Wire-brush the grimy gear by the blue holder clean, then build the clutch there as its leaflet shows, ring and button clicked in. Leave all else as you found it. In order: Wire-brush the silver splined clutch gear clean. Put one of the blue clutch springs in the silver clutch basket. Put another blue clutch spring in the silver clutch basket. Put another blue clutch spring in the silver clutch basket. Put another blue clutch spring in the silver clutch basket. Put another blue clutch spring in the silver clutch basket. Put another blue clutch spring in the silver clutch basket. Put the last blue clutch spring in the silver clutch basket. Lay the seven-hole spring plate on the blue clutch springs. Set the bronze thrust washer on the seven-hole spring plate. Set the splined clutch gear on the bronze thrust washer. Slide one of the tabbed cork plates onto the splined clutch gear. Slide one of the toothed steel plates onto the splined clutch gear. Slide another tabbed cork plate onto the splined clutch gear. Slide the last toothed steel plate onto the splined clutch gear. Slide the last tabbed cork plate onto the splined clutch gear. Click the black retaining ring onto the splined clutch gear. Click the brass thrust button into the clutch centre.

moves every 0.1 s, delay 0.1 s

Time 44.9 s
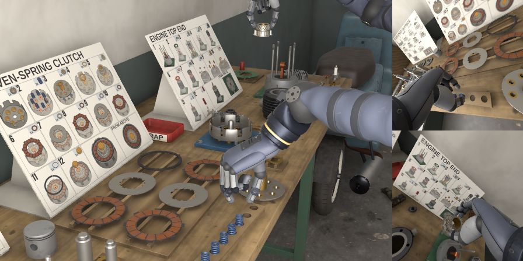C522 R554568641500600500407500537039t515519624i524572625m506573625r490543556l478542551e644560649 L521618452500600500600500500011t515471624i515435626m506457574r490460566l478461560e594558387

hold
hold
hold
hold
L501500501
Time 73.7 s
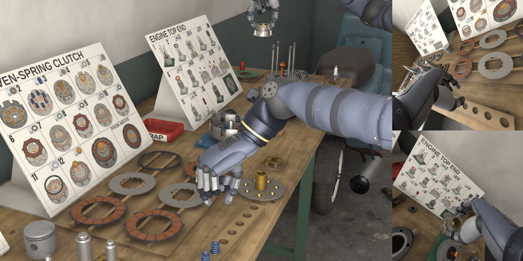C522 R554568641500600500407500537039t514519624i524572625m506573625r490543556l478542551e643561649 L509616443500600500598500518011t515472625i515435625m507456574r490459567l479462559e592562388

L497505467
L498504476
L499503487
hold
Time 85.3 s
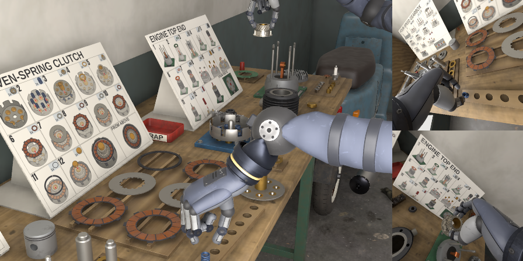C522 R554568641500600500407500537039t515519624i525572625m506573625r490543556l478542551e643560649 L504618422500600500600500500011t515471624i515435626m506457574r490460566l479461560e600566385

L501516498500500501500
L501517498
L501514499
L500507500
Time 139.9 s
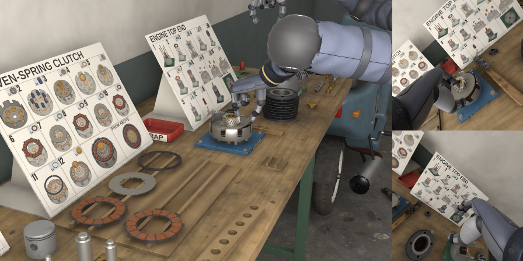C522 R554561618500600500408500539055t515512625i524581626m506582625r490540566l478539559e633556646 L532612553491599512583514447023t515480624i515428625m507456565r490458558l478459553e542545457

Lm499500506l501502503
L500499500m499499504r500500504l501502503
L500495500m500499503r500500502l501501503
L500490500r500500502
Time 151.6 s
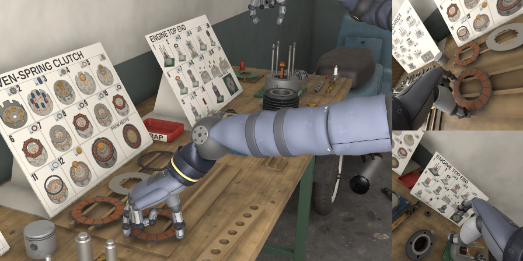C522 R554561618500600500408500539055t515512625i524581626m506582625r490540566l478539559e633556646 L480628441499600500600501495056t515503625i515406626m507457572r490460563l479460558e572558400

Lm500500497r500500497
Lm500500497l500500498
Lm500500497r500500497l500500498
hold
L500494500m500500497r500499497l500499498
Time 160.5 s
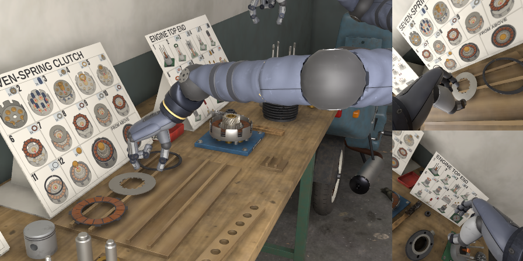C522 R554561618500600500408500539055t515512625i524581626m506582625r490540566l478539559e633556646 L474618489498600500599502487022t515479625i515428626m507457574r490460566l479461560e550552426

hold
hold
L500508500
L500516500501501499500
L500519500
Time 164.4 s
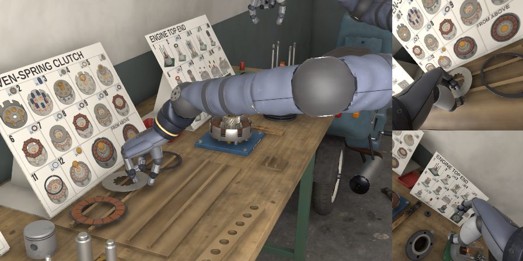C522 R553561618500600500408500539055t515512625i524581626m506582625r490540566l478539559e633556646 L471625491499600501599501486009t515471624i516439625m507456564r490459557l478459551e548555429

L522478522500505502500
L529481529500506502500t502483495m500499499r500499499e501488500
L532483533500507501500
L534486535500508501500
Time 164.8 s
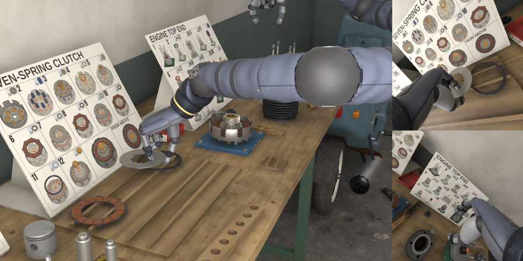C522 R554561618500600500408500539055t515512625i524581626m506582625r490540566l478539559e633556646 L483617503496600501597504477009t515471624i516439625m507455563r490458556l478458551e549551429

L534489535501508502500
L534489535501508502500e497493509
L535489536500508501500e495491515
L535490536500507501500e495491515
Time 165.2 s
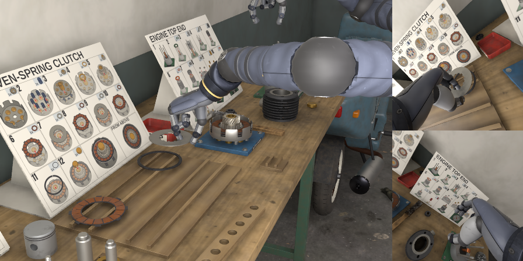C522 R554561618500600500408500539055t515512625i524581626m506582625r490540566l478539559e633556646 L498612519494600502594507466009t515471624i516439625m507455563r490457556l478458551e548548433

L535492536501508502500e494495518
L535492535501508502500e494496520
L535493535501508501500t503483495e494494522
L534493535501508501500e494495525
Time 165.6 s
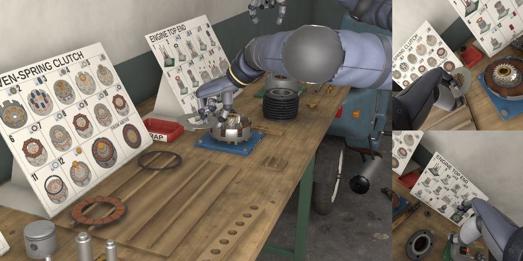C522 R554561618500600500408500539055t515512625i524581626m506582625r490540566l478539559e633556646 L514608535491600504589510455009t515471624i516439625m507455563r490457556l478458551e545545442

L534494535501507501500e494496527
L532496532501506501500e495497526
L528497528501506501500e497496525
L522500522501505501500
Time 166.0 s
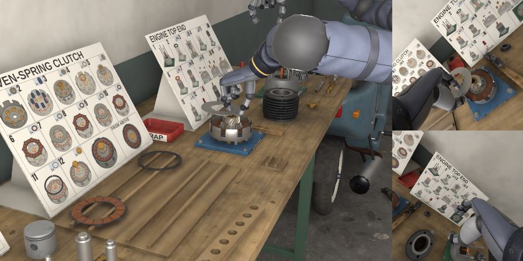C522 R554561618500600500408500539055t515512625i524581626m506582625r490540566l478539559e633556646 L528606549490599506584512446009t516471624i516439625m507455563r490457556l478458551e543543454

L516501516
L508501508500502500500
L502500502
hold
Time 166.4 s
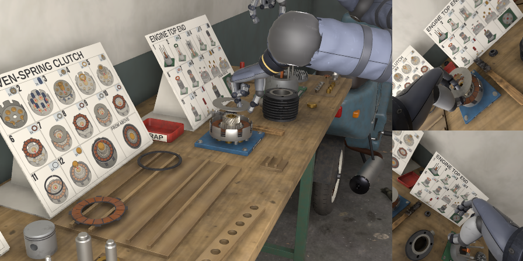C522 R554561618500600500408500539055t515512625i524581626m506582625r490540566l478539559e633556646 L532607553490599506582512443009t516471624i516439625m507455563r490457556l478458551e542544458

L500500499
hold
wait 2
L500500499
hold
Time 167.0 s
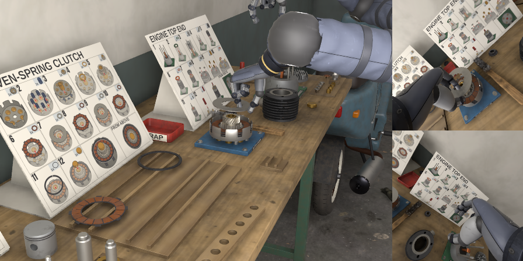C522 R554561618500600500408500539055t515512625i524581626m506582625r490540566l478539559e633556646 L532607553490599507582512443009t516471624i516439625m507455563r490457556l478458551e542544458

hold
hold
L500506499504499500500
L500512497507498500500
L500513497
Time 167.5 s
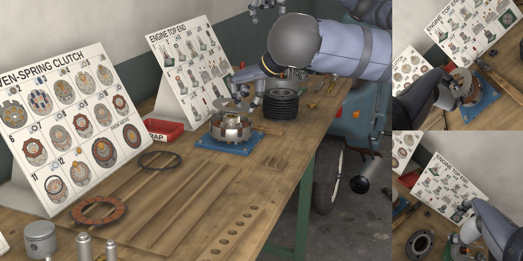C522 R554561618500600500408500539055t515512625i524581626m506582625r490540566l478539559e633556646 L532609553490599510582514445009t516471624i516439625m507455563r490457556l478458551e542547456

L500509499502500500500
L501505501
hold
hold
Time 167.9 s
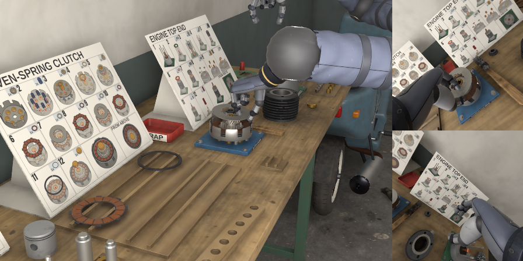C522 R554561618500600500408500539055t515512625i524581626m506582625r490540566l478539559e633556646 L532612553490599513582516446009t516471624i516439625m507455563r490457556l478458551e542549455

hold
Lt502487497i502513496
L500500500t500496499i500504499
Lt500501500i500499500
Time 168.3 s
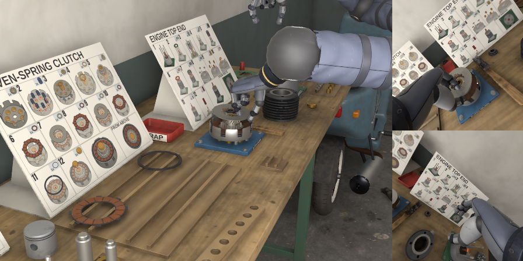C522 R554561618500600500408500539055t515512625i524581626m506582625r490540566l478539559e633556646 L532612553490599513582516446010t516471624i516438625m507455563r490457556l478458551e542549455

Lt500502500i500498500
Lt500503500i500497500
Lt500506500i500493500m500500502r500501502l500501501
Lt500510500i500487500m500502506r500501504l500502504
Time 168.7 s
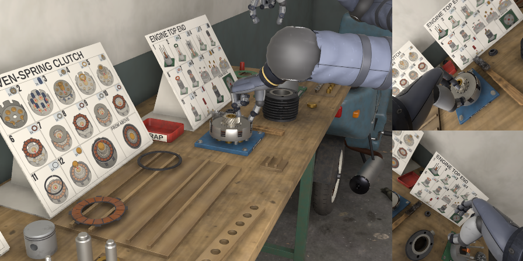C522 R554561618500600500408500539055t515512625i524581626m506582625r490540566l478539559e633556646 L532612553490599513582516446014t516474624i516435626m507455563r490458556l478458551e542549455

Li499489500m500502507r500502507l501502506
Lm499501507r500501506l500500504
Lt499502500m499500506l500500502
Lr500500502l500500502
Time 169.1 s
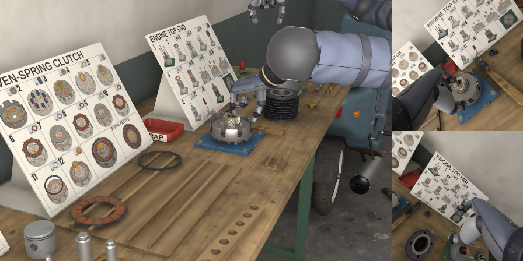C522 R554561618500600500408500539055t515512625i524581626m506582625r490540566l478539559e633556646 L532612553490599513582516446028t516483624i515423626m506457571r490460563l478460556e542549455

Lr500500502
L500499500m500500501
L500494500r500500502l500500502
L500489500
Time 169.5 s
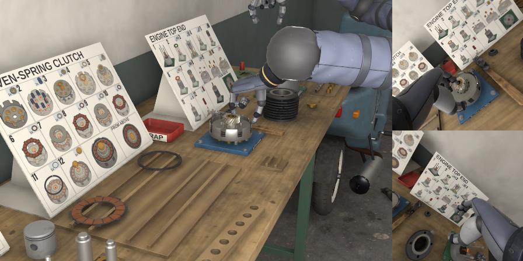C522 R554561618500600500408500539055t515512625i524581626m506582625r490540566l478539559e633556646 L532611553490599513582516446029t515483624i515423626m506457574r490460565l478460558e542549455

L501488500l501500501e502488500
L501489499l501501501e502490500
L500493500
hold
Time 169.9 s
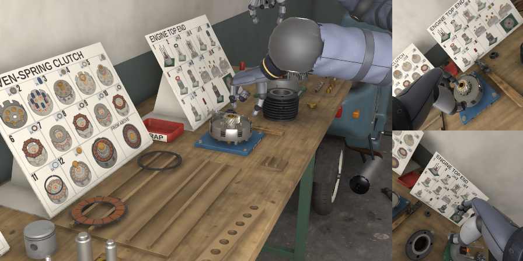C522 R554561618500600500408500539055t515512625i524581626m506582625r490540566l478539559e633556646 L532607553490599513582516446029t515483624i515423626m506457574r490460566l479461560e542545455

hold
hold
L499500488t500508500i500492500
L497500475500499500500t500516500i500484500
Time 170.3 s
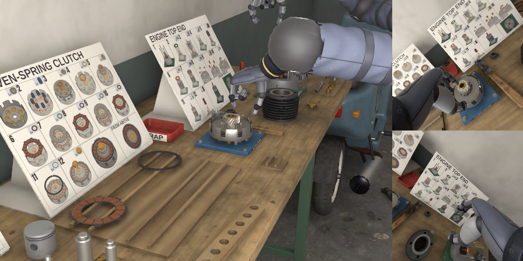C522 R554561618500600500408500539055t515512625i524581626m506582625r490540566l478539559e633556646 L532607551490599513582516445031t515485625i515421626m506457574r490460566l479461560e543546453

L494501464500498499500t500523500i500477500
L493501457499498499500t500518499e511499460
L493501451498497499500i500491499e515500454
L493501448498497499500e520503450
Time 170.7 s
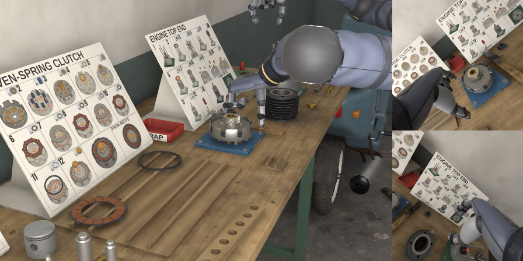C522 R554561618500600500408500539055t515512625i524581626m506582625r490540566l478539559e633556646 L529607532490599512584514448065t515507624i515399625m506457574r490460566l479461560e547546435

L492502447499497499500e525504449
L491502446499496499500
L491501446498495498500
L492501447498496498500
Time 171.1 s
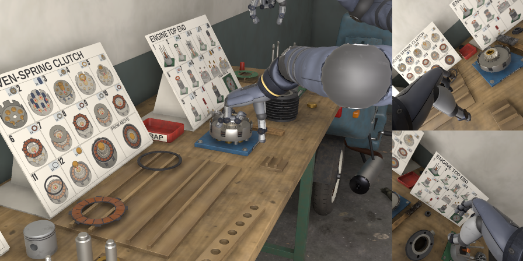C522 R554561618500600500408500539055t515512625i524581626m506582625r490540566l478539559e633556646 L525608508492599509588512453066t515508624i515398625m506457574r490460566l479461560e560550412

L492501447498496498500
L492502447498495498500
L492502447498495499500
L492501447498496499500
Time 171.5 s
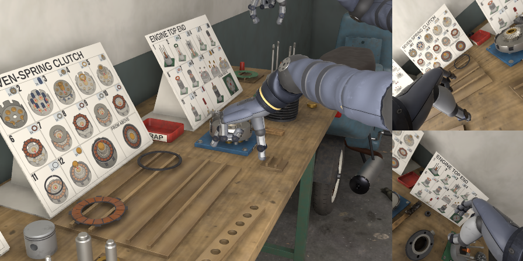C522 R554561618500600500408500539055t515512625i524581626m506582625r490540566l478539559e633556646 L521609484493600506591509459066t515508624i515398625m506457574r490460566l479461560e577556396

L492501447498496498500
L491501447498495498500
L491502446498495498500
L492502446498496498500
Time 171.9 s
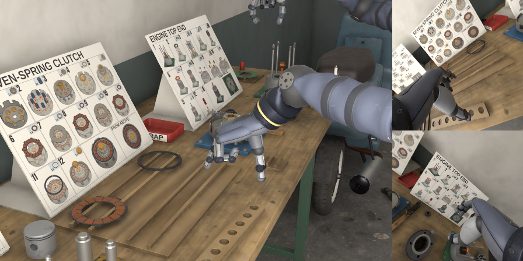C522 R554561618500600500408500539055t515512625i524581626m506582625r490540566l478539559e633556646 L517610460496600504594505465066t515508624i515398625m506457574r490460566l479461560e594562387

L492502447498496498500e528513492
L492501447498496499500e524512494
L491501447499496499500e520509496
L492502447499496498500e517509497
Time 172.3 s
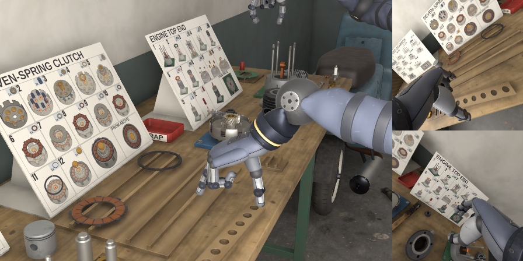C522 R554561618500600500408500539055t515512625i524581626m506582625r490540566l478539559e633556646 L514610436498600502596502471066t515508624i515398625m506457574r490460566l479461560e605567384

L492501451499497499500
L493502456499498499500
L495501465499498500500
L497500475499499500500
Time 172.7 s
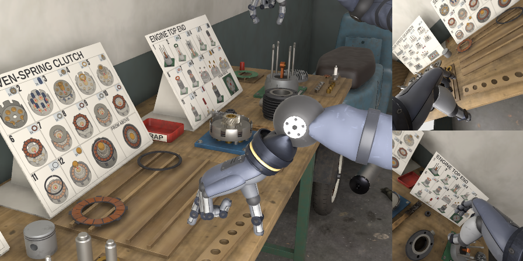C522 R554561618500600500408500539055t515512625i524581626m506582625r490540566l478539559e633556646 L511611417499600501597501475066t515508624i515398625m506457574r490460566l479461560e610569383

L498500487
L499500496
hold
hold
B500500499
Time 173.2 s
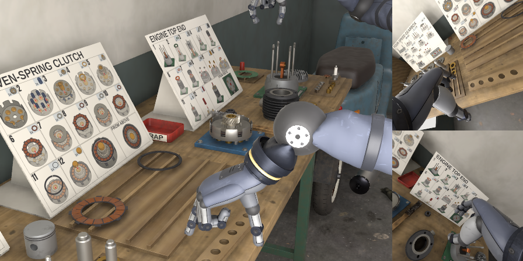C522 R554561618500600500408500539055t515512625i524581626m506582625r490540566l478539559e633556646 L510611413499600500597501475066t515508624i515398625m506457574r490460566l479461560e610569383

B502500491
B504500476
R500501502 L499500502 B507500459
L499499503 B510500446
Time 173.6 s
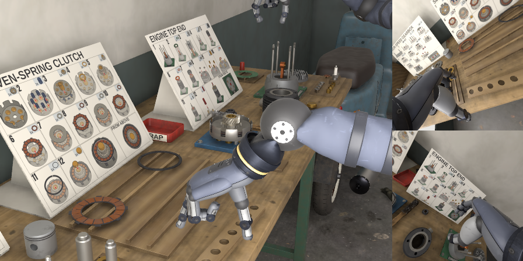C522 R560561625500600500411500546055t515512625i524581626m506582625r490540566l478539559e641556648 L503611424499600501595501468066t515508624i515398625m506457574r490460566l479461560e600569388

R501501503 L499499503 B511499437
B512499433
B512499434
B511499440
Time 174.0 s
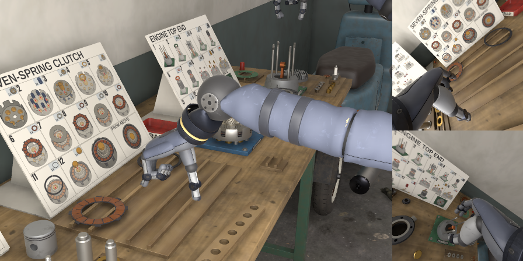C522 R580561646500600500422500562055t515512625i524581626m506582625r490540566l478539559e664556651 L484611460500600500587501450066t515508624i515398625m506457574r490460566l479461560e571569405

B509499449
R500499499 B507500462
B504500478
R499499498 L501500498
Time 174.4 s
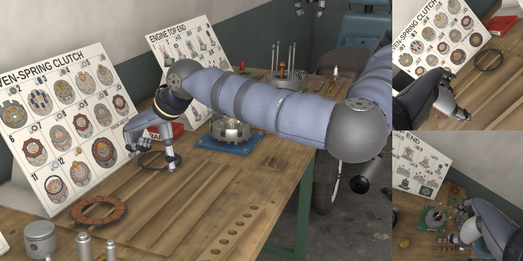C522 R595561656500600500430500571055t515512625i524581626m506582625r490540566l478539559e679556651 L476611484500600500580500440066t515508624i515398625m506457574r490460566l479461560e556569417

L501500497
hold
R500500500
hold
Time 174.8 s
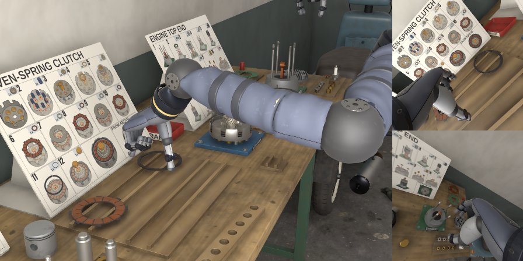C522 R594561655500600500430500571055t515512625i524581626m506582625r490540566l478539559e678556651 L476611483500600500580501440066t515508624i515398625m506457574r490460566l479461560e557569417

L500500500
hold
hold
hold
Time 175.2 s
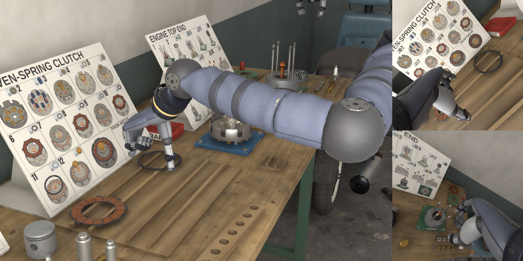C522 R594561656500600500430500571055t515512625i524581626m506582625r490540566l478539559e678556651 L476611483500600500580501440066t515508624i515398625m506457574r490460566l479461560e557569417

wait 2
L499499499
L497497498499500501500
L495494497498500502500
L494491495498500502500e497493501
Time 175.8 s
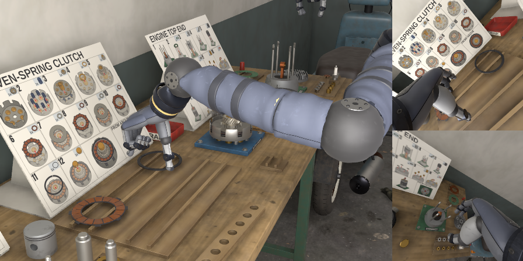C522 R594561655500600500430500571055t515512625i524581626m506582625r490540566l478539559e678556651 L475610482498600499580501440066t515508624i515398625m506457574r490460566l479461560e556569417

L492488493497500502500e497492501
L490486493497500503500e497492501
L488483493496500504500e494491503
L487482492495500504500e494491503
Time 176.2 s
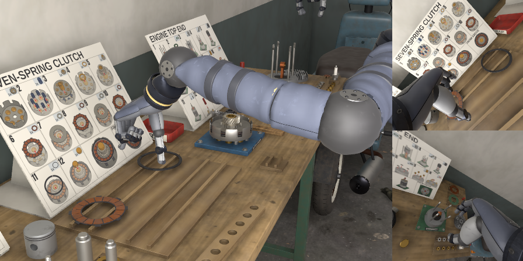C522 R594561655500600500430500571055t515512625i524581626m506582625r490540566l478539559e678556651 L470604478494600494580501440066t515508624i515398625m506457574r490460566l479461560e555565418

L485479493496500504500e492490504
L485478494496500504500e492490504
L485477496495501505500e491490505
Re501499499 L485475497495501505500e491490507
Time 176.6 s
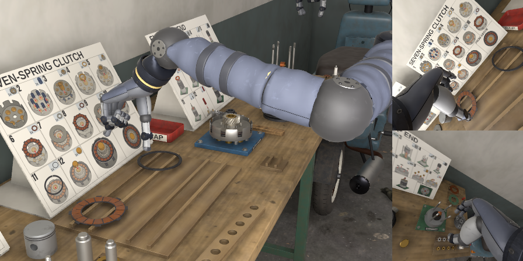C522 R594561656500600500430500571055t515512625i524581626m506582625r490540566l478539559e678556651 L463594476487598487579503439066t515508624i515398625m506457574r490460566l479461560e551561420

L485475498496501504500e490492509
Re500500499 L485477500497501504500e489493509
L485477501497501504500e490494510
Re500500499 L486480502497502503500e489496510
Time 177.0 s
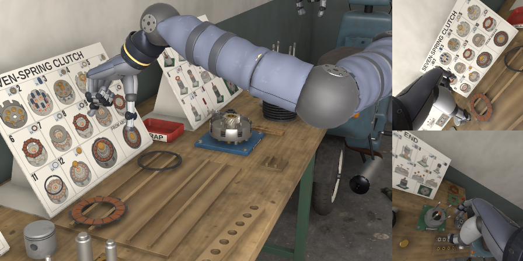C522 R594561656500600500430500571055t515512625i524581626m506582625r490540566l478539559e679556651 L456583475481597482578504438066t515508624i515398625m506457574r490460566l479461560e546558424

L487482503498502502500
L487485503499501502500
L488487502500501502500
L490491502501502500500
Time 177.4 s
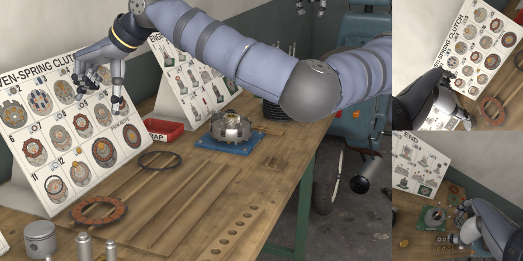C522 R594561656500600500430500571055t515512625i524581626m506582625r490540566l478539559e679556651 L450576476478596481576505436066t515508624i515398625m506457574r490460566l479461560e541557429

L491495500e490505509
L491498498502500499500e493504507
L492502496503500498500e495502505
L493505494503500497500e497501503
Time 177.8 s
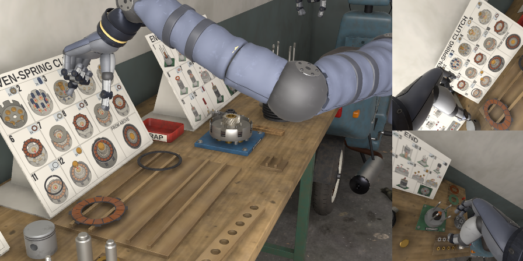C522 R594561656500600500430500571055t515512625i524581626m506582625r490540566l478539559e678556651 L446575476480597485576505435066t515508624i515398625m506457574r490460566l479461560e538559432

L495509492503500497500e499501501
L496511489503499497500e501501499
L497514486504499496500e502501497
L498515486504499496500e503500497
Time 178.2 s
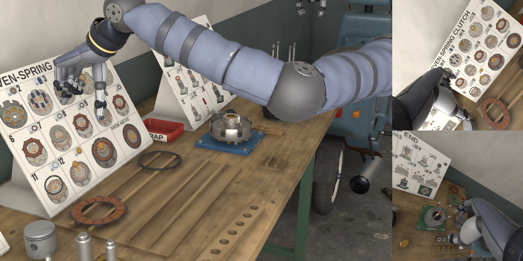C522 R594561656500600500430500571055t515512625i524581626m506582625r490540566l478539559e678556651 L445580471486598490576505436066t515508624i515398625m506457574r490460566l479461560e538559432

L499516485504498496500e504499496
L500516484504498496500e504498495
L501516483503498496500e504498495
L503516483503498496500e504498495
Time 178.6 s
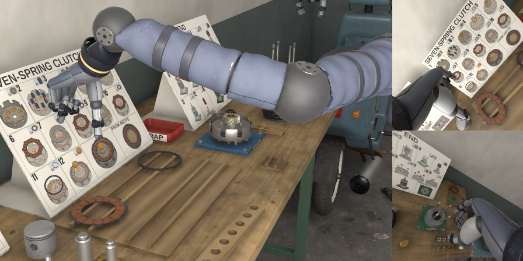C522 R594561656500600500430500571055t515512625i524581626m506582625r490540566l478539559e678556651 L445588464492600495578503438066t515508624i515398625m506457574r490460566l479461560e540558430

L503515484503498496500e505498495
L503513485503498497500e504498496
L503511487502498497500
L503509489502498498500
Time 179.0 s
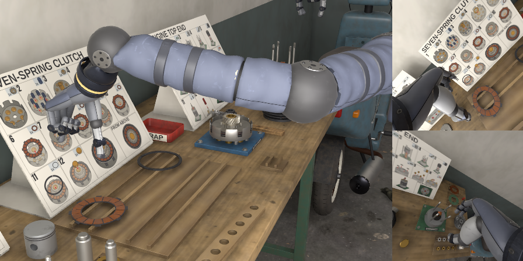C522 R594561655500600500430500571055t515512625i524581626m506582625r490540566l478539559e679556651 L446594458498600499580501441066t515508624i515398625m506457574r490460566l479461560e542558428

L502507492501499499500
L502505494501499499500
Le490555515
Le489556516
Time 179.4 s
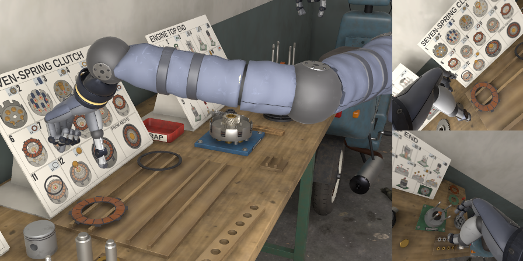C522 R594561656500600500430500571055t515512625i524581626m506582625r490540566l478539559e679556651 L447596455499600501581501442066t515508624i515398625m506457574r490460566l479461560e543558427

L500500500e488556516
Le488556516
Le488556516
Le488556516
Le488556516
Le488556516
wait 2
L500508500
L500517500
L500525499
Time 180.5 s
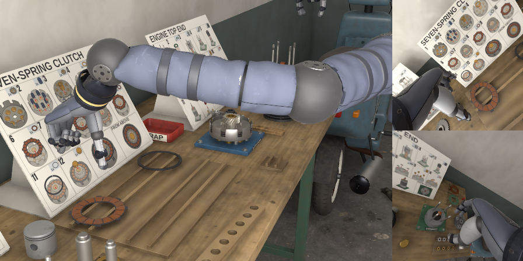C522 R594561656500600500430500571055t515512625i524581626m506582625r490540566l478539559e679556651 L447599455499600501581501442066t515508624i515398625m506457574r490460566l479461560e543558427

L500529500
L501530500
L501528500
L500523500500500500500
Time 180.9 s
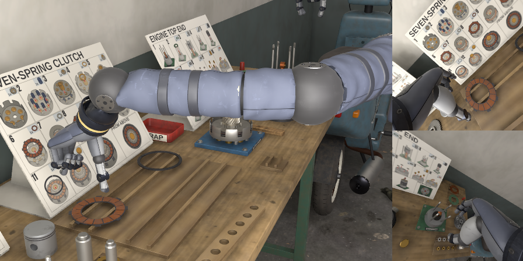C522 R594561656500600500430500571055t515512625i524581626m506582625r490540566l478539559e679556651 L447611455499600501581501442066t515508624i515398625m506457574r490460566l479461560e543558427

L500518500
L500510500
hold
hold
